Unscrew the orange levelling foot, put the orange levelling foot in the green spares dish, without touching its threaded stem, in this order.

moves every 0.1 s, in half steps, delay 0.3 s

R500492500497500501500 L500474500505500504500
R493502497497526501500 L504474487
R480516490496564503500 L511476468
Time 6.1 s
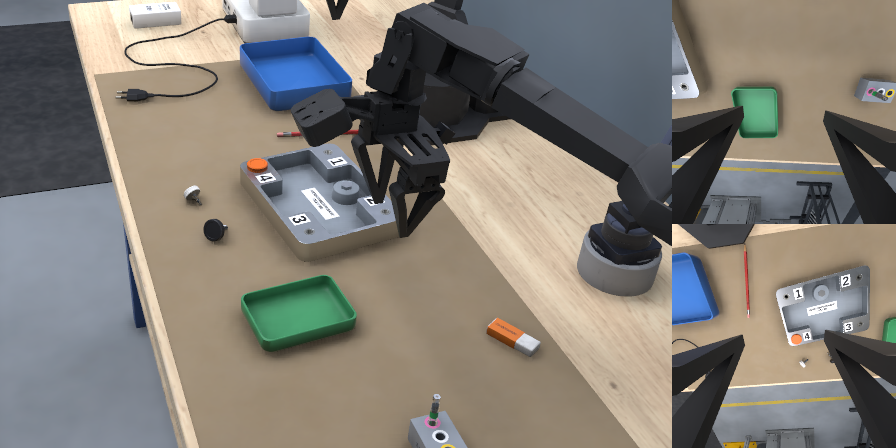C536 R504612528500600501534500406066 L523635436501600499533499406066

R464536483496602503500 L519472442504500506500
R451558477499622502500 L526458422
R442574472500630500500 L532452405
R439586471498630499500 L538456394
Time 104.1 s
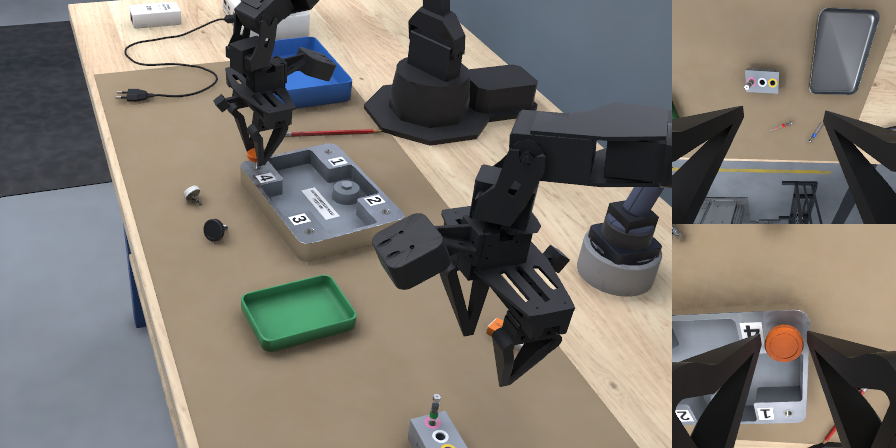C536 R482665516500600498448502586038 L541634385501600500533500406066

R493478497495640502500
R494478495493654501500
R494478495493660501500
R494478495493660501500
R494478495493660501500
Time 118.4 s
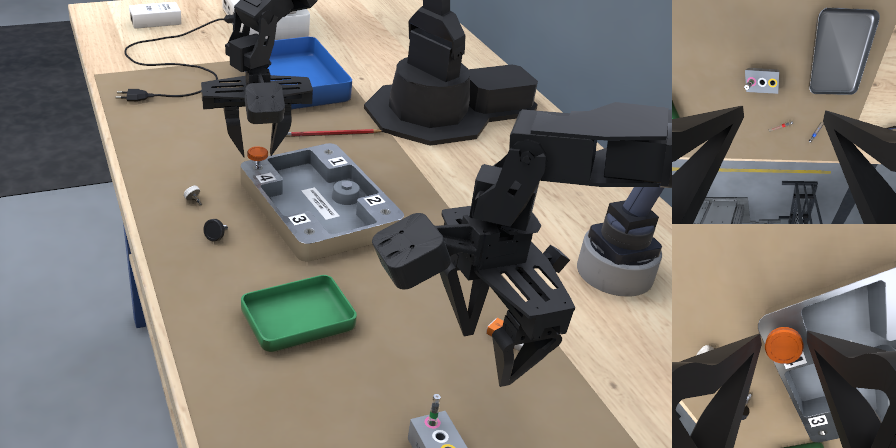C536 R481664516500600498599500513038 L541634385501600500533500406066

R496478494493660501500
R496478494493660501500
R496478494493660501500
R496480494493658501500
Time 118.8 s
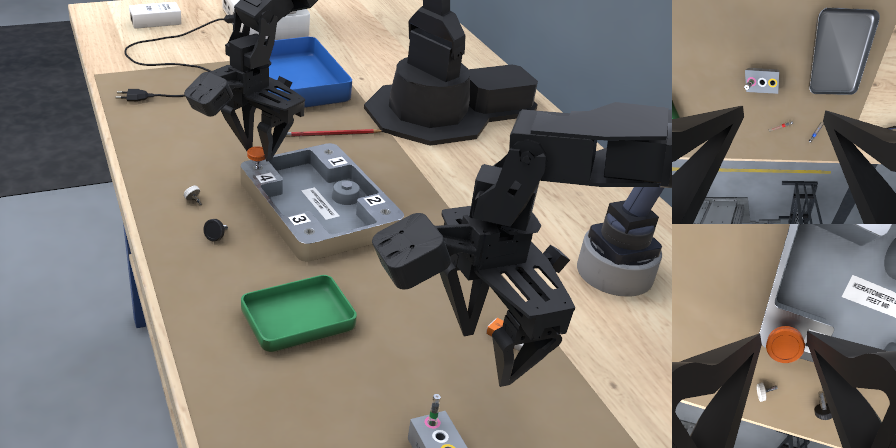C536 R481664516500600498572499431038 L541634385501600500533500406066

R496478494493658501500
R496478494493658501500
R496478494493658501500
R496478494493658501500
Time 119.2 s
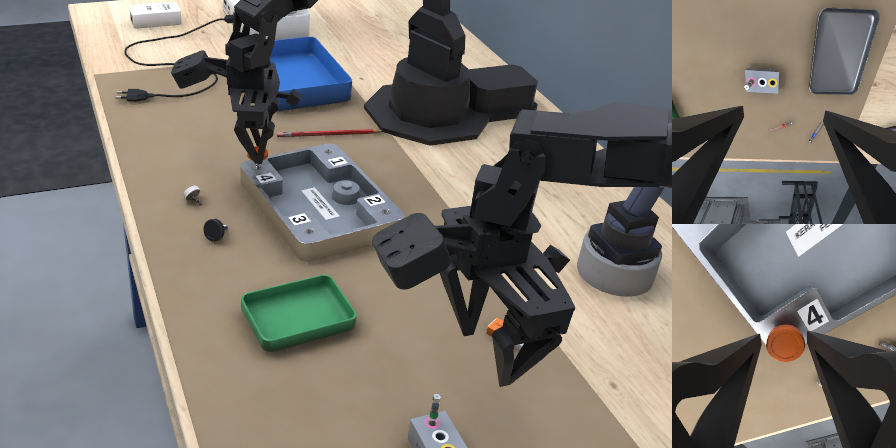C536 R481664516500600498490498400038 L541634385501600500533500406066

R496478494493658501500
R496478494493658501500
R496478494493660501500
R496478494493652501500
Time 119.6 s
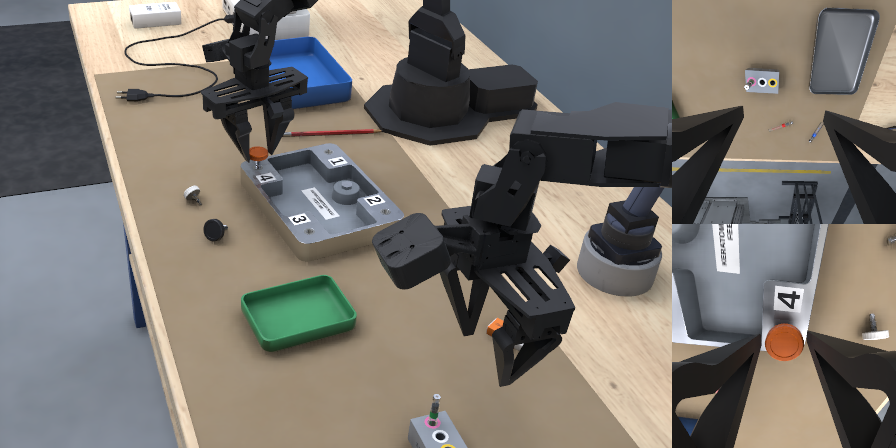C536 R481664516500600498416499445038 L541634385501600500533500406066

R496478494493620501500
R496478494495578502484
R496478494494540504500
hold
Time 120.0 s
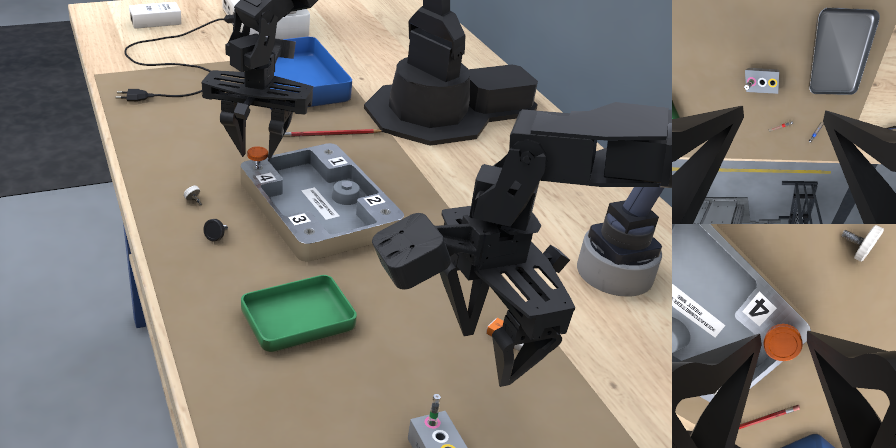C536 R481664516500600498405500531038 L541634385501600500533500406066

hold
R494478495496494505500
R494478495497452507500
R494478495497404507490
